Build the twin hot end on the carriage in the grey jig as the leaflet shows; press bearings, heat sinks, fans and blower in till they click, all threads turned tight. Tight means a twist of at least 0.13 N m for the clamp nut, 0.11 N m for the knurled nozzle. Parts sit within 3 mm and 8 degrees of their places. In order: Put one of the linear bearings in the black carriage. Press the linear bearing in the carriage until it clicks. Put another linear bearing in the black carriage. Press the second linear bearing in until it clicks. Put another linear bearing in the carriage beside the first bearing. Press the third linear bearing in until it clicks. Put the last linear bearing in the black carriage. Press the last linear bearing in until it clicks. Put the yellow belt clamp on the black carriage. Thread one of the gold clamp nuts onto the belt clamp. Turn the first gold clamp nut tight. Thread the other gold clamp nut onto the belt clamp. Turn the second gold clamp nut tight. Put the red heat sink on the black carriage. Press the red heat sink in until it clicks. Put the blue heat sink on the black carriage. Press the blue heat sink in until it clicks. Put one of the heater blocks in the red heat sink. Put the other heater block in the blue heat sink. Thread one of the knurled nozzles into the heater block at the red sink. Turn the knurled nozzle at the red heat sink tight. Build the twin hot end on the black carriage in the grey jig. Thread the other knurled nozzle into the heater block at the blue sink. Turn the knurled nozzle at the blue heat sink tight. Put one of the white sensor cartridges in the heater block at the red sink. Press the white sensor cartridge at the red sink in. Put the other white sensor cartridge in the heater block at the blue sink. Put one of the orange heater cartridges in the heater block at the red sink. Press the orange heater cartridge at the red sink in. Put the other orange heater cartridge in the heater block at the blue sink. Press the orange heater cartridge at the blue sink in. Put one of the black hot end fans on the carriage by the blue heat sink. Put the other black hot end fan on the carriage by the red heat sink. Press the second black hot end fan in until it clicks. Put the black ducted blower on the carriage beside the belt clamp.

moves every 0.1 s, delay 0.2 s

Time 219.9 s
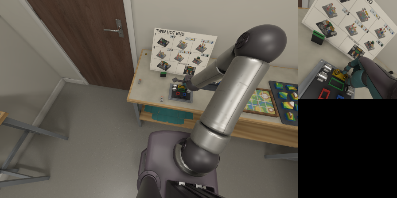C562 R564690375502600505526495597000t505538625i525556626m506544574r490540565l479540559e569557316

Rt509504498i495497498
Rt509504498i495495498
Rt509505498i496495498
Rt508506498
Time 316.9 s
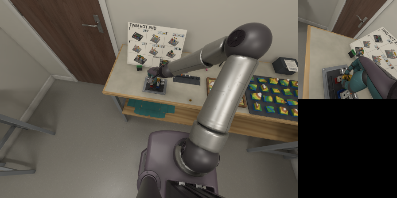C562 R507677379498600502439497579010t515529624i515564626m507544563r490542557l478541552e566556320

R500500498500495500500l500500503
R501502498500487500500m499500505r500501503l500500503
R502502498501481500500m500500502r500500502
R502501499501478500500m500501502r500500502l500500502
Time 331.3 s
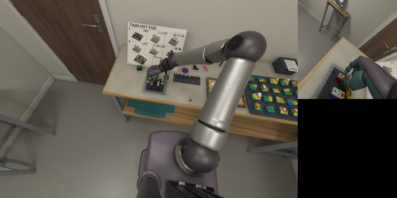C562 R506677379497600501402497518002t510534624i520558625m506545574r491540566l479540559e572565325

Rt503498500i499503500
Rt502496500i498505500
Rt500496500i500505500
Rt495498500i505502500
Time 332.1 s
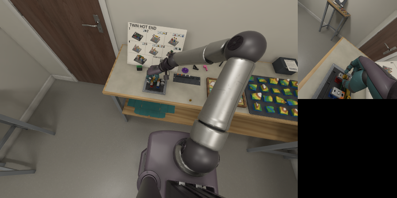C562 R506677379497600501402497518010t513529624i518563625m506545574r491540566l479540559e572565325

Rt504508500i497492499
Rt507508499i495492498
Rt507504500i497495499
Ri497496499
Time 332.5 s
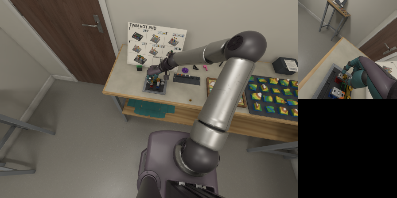C562 R506677379497600501402497518000t504537625i527555625m506545574r491540566l479540559e572565325

Rt507503499i497497498
Rt507503499i496497498
Rt508503499i495497498
Rt509504498i495496498
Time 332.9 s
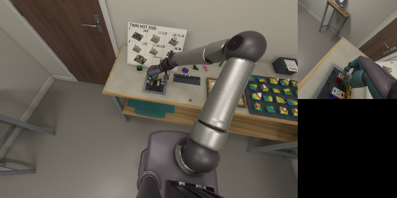C562 R506677379497600501402497518000t506537625i524555625m506545574r491540566l479540559e572565325

Rt509505498i495496498
Rt509506498
hold
Rt504499500i499501500
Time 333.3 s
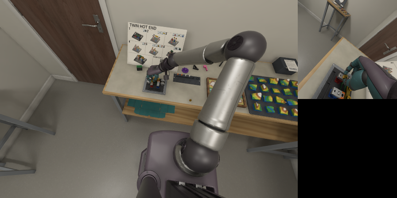C562 R506677379497600501402497518003t511534624i518558625m506545574r491540566l479540559e572565325

Rt503496500i499504500
Rt501495500i499505500
Rt497497500i503503500
Rt491500500i508500500
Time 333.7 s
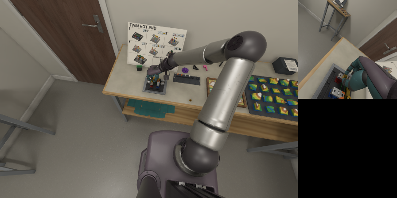C562 R506677379497600501402497518006t516532625i516561625m506545574r491540566l479540559e572565325

Rt488505500i512496500
Rt488507500i510494500
Rt495507500i505494500
Rt502508499i499493499
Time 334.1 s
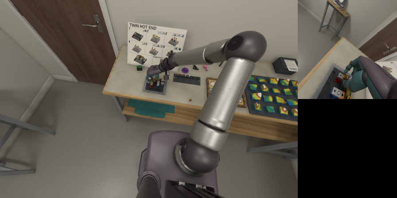C562 R506677379497600501402497518010t511529625i521563625m506545574r491540566l479540559e572565325

Rt506508499i495492498
Rt507505500
hold
Rt506503500i497496499
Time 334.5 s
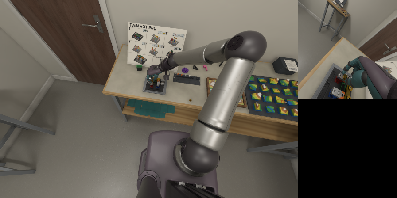C562 R507677379497600501402497518000t505538624i526555625m506545574r491540566l479540559e572565325

Rt507503499i497497499
Rt508503498i496497498
Rt509504498i495497498
Rt509505498i495496498
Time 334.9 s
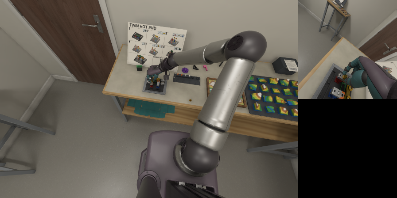C562 R506677379497600501402497518000t506536625i523556626m506545574r491540566l479540559e572565325

Rt509506498i496495498
Rt508506498
Rt505500500i498501500
Rt503497500i498503500
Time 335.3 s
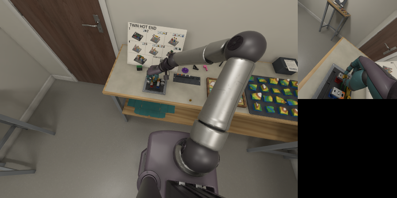C562 R506677379497600501402497518003t511534625i518559625m506545574r491540566l479540559e572565325

Rt502496500i498505500
Rt499496500i501504500
Rt493499500i506502500
Rt489503500i511498500
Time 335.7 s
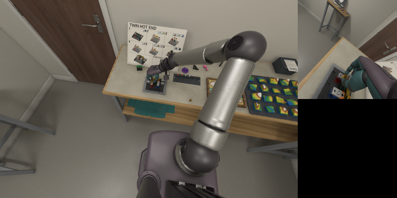C562 R506677379497600501402497518008t516530625i515562625m506545574r491540566l479540559e572565325

Rt488506500i512494500
Rt492507500i507493500
Rt499507500i501493499
Rt505508499i496492498
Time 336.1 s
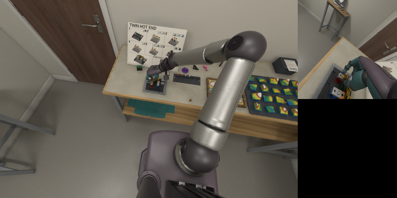C562 R506677379497600501402497518007t506532625i526561626m506545574r491540566l479540559e572565325

Rt507508499i495492498
Rt506504499i496496499
Rt506503500
Rt507503499i497497498
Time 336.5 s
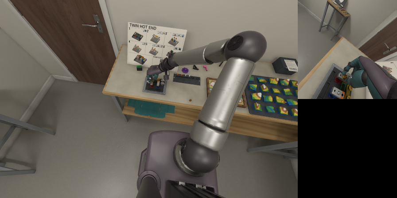C562 R507677379497600501402497518000t505538625i525554625m506545574r491540566l479540559e572565325

Rt508503499i497497498
Rt509504498i496497498
Rt509504498i495496498
Rt509505498i495496498
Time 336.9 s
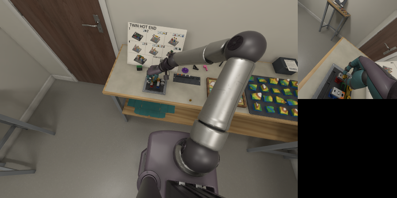C562 R506677379497600501402497518000t507536624i523556625m506545574r491540566l479540559e572565325

Rt508506498
hold
Rt503499500i498502500
Rt503496500i499505500
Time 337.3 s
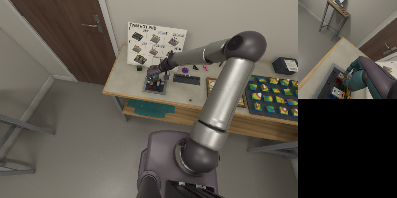C562 R506677379497600501402497518004t514533624i517559625m506545574r491540566l479540559e572565325

Rt501495500
R500500499t496497500i504503500
Rt490501500i509499500
Rt487505500i512495500
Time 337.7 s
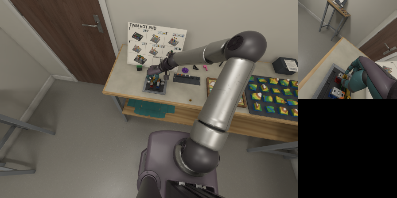C562 R506677379497600501402497518010t516530624i516563625m506545574r491540566l479540559e572565325

Rt490507500i509493500
Rt496507500i503493500
Rt503508500i498493499
Rt506508499i495492498
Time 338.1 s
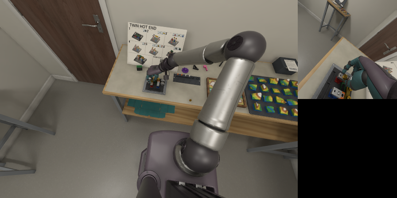C562 R506677379497600501402497518003t503534625i528558625m506545574r491540566l479540559e572565325

Rt507505500i496495499
hold
Rt506503499i497497498
Rt508503499i497497498
Ri496497498
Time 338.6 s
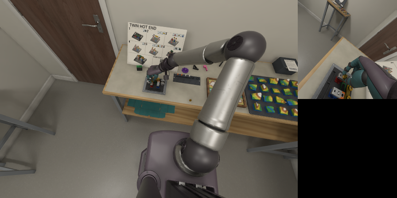C562 R506677379497600501402497518000t505537625i524555626m506545574r491540566l479540559e572565325

R501499499t509504498i495497498
Rt509505498i495496498
Rt509506498i496495498
Rt508507498
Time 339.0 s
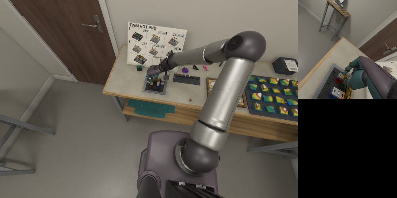C562 R506677379497600501402497518002t508535625i521557625m506545574r491540566l479540559e572565325

Rt505500500i499501500
Rt503497500i499504500
Rt501495500i499505500
Rt498496500i502504500
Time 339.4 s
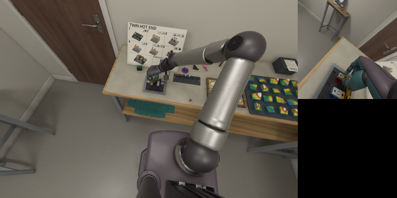C562 R506677379497600501402497518004t515533625i516559625m506545574r491540566l479540559e572565325

Rt492499500i507501500
Rt488504500i511497500
Rt488507500i511494500
Rt493507500i506493500
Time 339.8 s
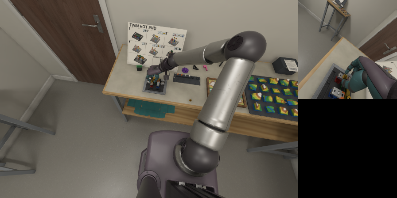C562 R506677379497600501402497518011t514529625i518564625m506545574r491540566l479540559e572565325

Rt500508499i500493499
Rt506508499i496492498
Rt507508499i495492498
Rt507504500i497496499
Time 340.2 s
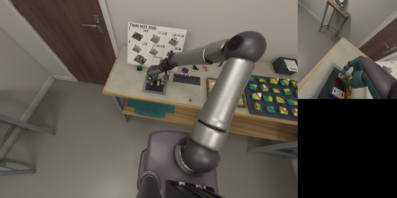C562 R506677379497600501402497518000t503536625i528557625m506545574r491540566l479540559e572565325

Rt506503500i497496499
Rt507503499i497497498
Rt508503499i496497498
Rt509503498i495497498
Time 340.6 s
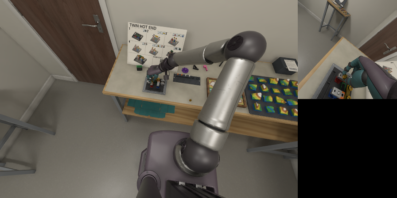C562 R506677379497600501402497518000t505538625i525555625m506545574r491540566l479540559e572565325

Rt509504498i495496498
Rt509505498i495495498
Rt508506498
Rt507507498
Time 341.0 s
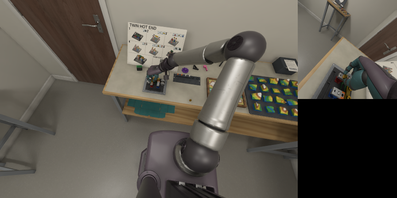C562 R506677379497600501402497518002t509535624i520558625m506545574r491540566l479540559e572565325

Rt503498500i499503500
Rt502496500i499505500
Rt500496500i501505500
Rt495498500i505502500
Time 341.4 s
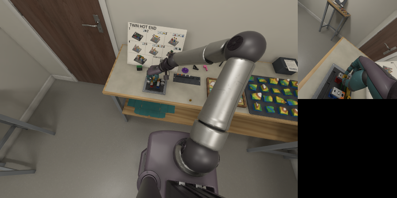C562 R506677379497600501402497518005t515533624i516559625m506545574r491540566l479540559e572565325

Rt489502500i510499500
Rt487505500i512495500
Rt491507500i508494500
Rt498507500i502493500
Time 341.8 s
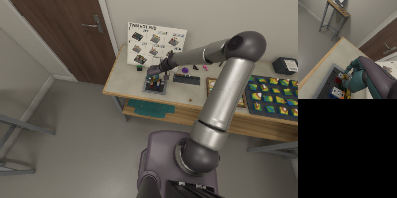C562 R506677379497600501402497518010t511530624i520563625m506545574r491540566l479540559e572565325

Rt504508500i497492499
Rt507508499i495492498
Rt507504499i496495498
hold
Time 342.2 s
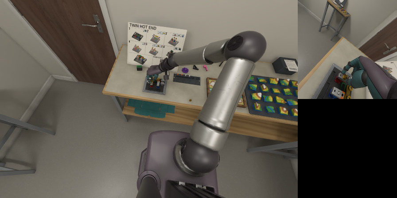C562 R506677379497600501402497518000t504537625i527555625m506545574r491540566l479540559e572565325

Rt507503499i497496498
Ri496497498
Rt508503499i495497498
Rt509504499i495496498
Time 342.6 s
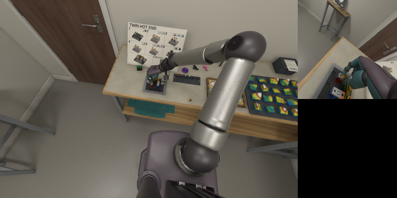C562 R506677379497600501402497518000t506537624i524555625m506545574r491540566l479540559e572565325

Rt510505498i496495498
Ri497495498
Rt507507498
Rt504499500i499501500
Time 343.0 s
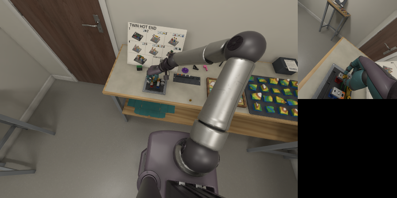C562 R506677379497600501402497518003t511534625i518558625m506545574r491540566l479540559e572565325

Rt503496500i499504500
Rt501495500i499505500
Rt497497500i503503500
Rt491500500i508500500
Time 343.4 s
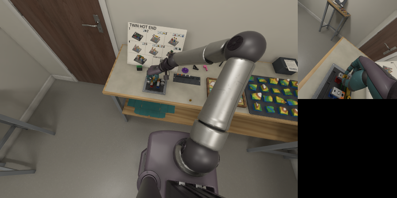C562 R506677379497600501402497518006t516532625i516561625m506545574r491540566l479540559e572565325

Rt487505500i511496500
Rt488507500i510494500
Rt495507500i505494500
Rt502508499i499493499
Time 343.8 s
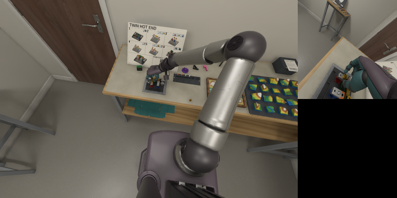C562 R506677379497600501402497518009t508530625i523562625m506545574r491540566l479540559e572565325

Rt507508499i496492498
Rt507505500i495494499
Ri497496499
Rt506503499i497496498
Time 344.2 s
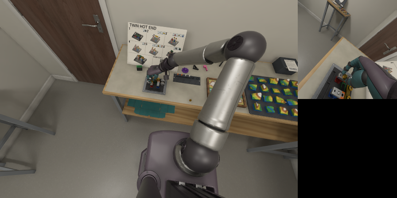C562 R507677379497600501402497518000t505538624i526555625m506545574r491540566l479540559e572565325

Rt507503499i497497498
Rt508503498i496497498
Rt509504498i495497498
Rt509504498i495496498
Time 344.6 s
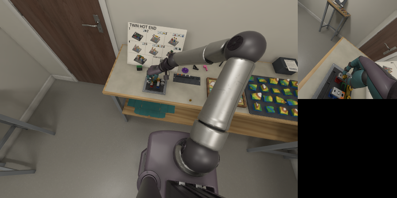C562 R506677379497600501402497518000t506537624i524555625m506545574r491540566l479540559e572565325

Rt509505498i496495498
hold
Rt505500500i498501500
Rt503498500i499503500
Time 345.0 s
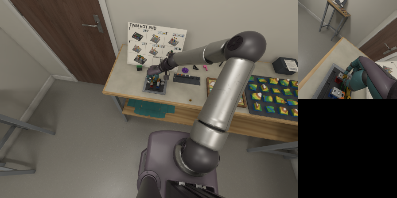C562 R506677379497600501402497518003t511534624i518558625m506545574r491540566l479540559e572565325

Rt502496500i499505500
Rt499496500i501504500
Rt494498500i506502500
Rt488503500i510498500
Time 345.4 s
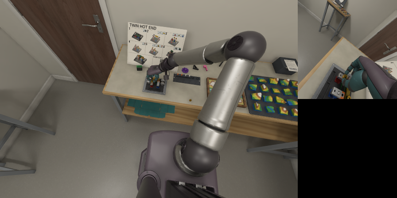C562 R506677379497600501402497518007t516531624i516561625m506545574r491540566l479540559e572565325

Rt487506500i511494500
Rt492507500i507493500
Rt499507500i501493499
Rt505508499i497492498
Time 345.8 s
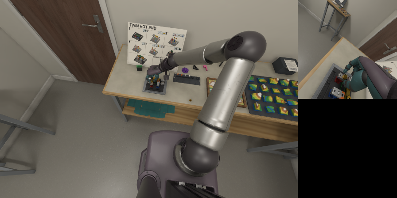C562 R506677379497600501402497518007t505531624i525561626m506545574r491540566l479540559e572565325

Rt507508499i495492498
Rt507504500i497496499
Ri497497499
Rt507503499i497497498
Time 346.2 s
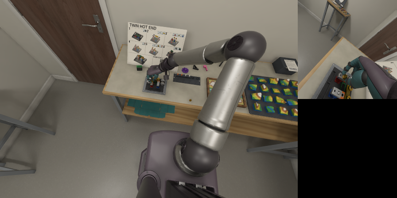C562 R507677379497600501402497518000t505538624i526554625m506545574r491540566l479540559e572565325

Rt507503499i496497498
Rt508503498i495497498
Rt509504498i495496498
Rt509505498i495495498
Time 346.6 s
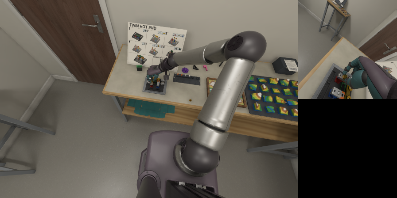C562 R506677379497600501402497518000t507536624i523556625m506545574r491540566l479540559e572565325

Rt509506498
hold
Rt503499500i499502500
Rt502496500i499505500
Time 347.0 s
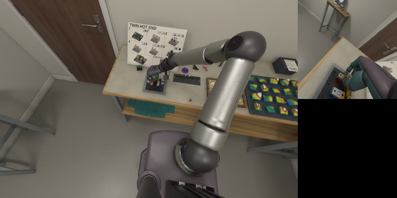C562 R506677379497600501402497518004t512533624i517559625m506545574r491540566l479540559e572565325

Rt501496500i500505500
Rt496497500i504503500
Rt490501500i509499500
Rt487505500i512495500
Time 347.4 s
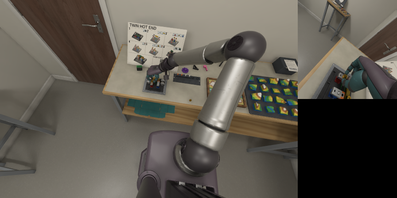C562 R507677379497600501402497518009t516530624i515562625m506545574r491540566l479540559e572565325

Rt490507500i509494500
Rt496507500i503493500
Rt503508500i498493499
Rt506508499i495492498
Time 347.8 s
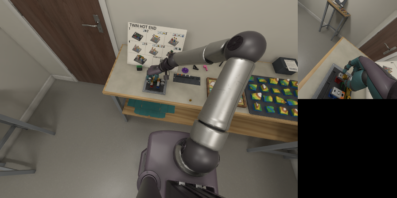C562 R506677379497600501402497518005t504533624i527560625m506545574r491540566l479540559e572565325

Rt507505500
Ri497496499
Rt506503499
Rt507503499i496497498
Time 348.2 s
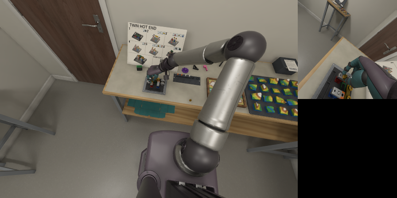C562 R506677379497600501402497518000t505538625i525555625m506545574r491540566l479540559e572565325

Rt509503499i496497498
Rt509504499i495497498
Rt510505498i496496498
Ri496495498
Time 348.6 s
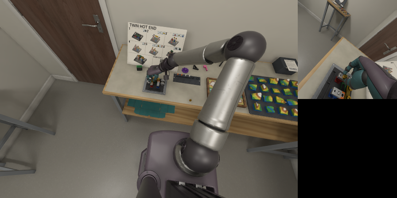C562 R506677379497600501402497518001t508535625i521557625m506545574r491540566l479540559e572565325

Rt508506498
Rt504499500i498501500
Rt503497500i499504500
Rt502496500i499505500
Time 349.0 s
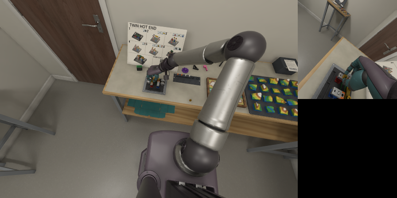C562 R506677379497600501402497518004t514533625i516559625m506545574r491540566l479540559e572565325

Rt498497500i502504500
R500500499t492499500i507501500
Rt488503500i511497500
Rt488506500i511494500
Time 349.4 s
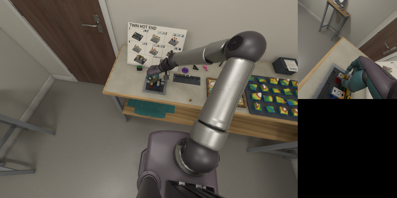C562 R506677379497600501402497518010t515529625i517564625m506545574r491540566l479540559e572565325

Rt494507500i506493500
Rt500508499i500492499
Rt506508499i496492498
Rt506508499i495492498
